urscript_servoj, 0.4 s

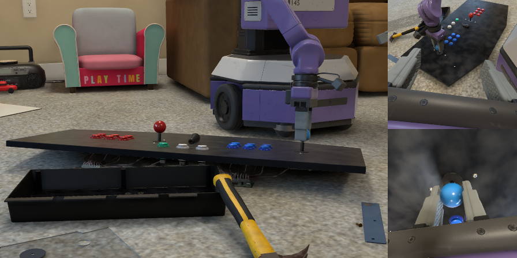R joints 109 31 23 96 -73 -40 -156, 503 -292 92, 10 -9 -99, 65 -75 14, 33. L joints 132 37 19 115 57 -56 36, 430 64 339, -7 -94 -32, -93 18 -33, 94. Torso joints 96. Camera 1527 -1069 389, -89 41 -22, 42 91 -1
servoj([1.9097, 0.5453, 0.3973, 1.6718, -1.2718, -0.6902, -2.7231]) # right
rq_move(166) # right
servoj([2.2961, 0.6399, 0.3378, 2.0005, 0.9988, -0.9761, 0.6236]) # left
rq_move(0) # left
set_torso([0.096])

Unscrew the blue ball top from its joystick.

servoj([1.9155, 0.5499, 0.3986, 1.6748, -1.2639, -0.6952, -2.7306]) # right
rq_move(128) # right
servoj([2.2964, 0.6406, 0.3374, 2.0012, 0.9987, -0.9759, 0.6226]) # left
